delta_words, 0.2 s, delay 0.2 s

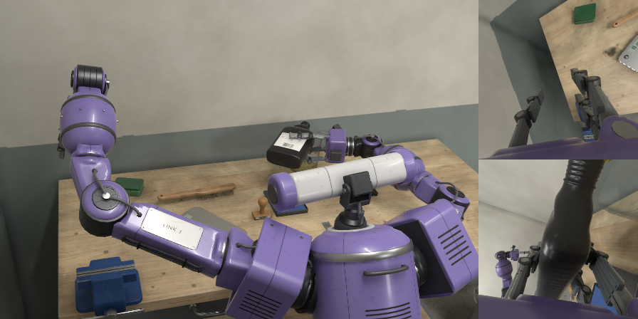R 217 912 1634, -100 4 8, 5 99 10, 55. L -402 770 1294, -27 94 21, 96 24 14, 62. Camera 1991, 2 51 86, 100 -4 0

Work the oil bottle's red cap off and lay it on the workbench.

R up 6 tipnear 1 tipleft 1 close 6 L near 1
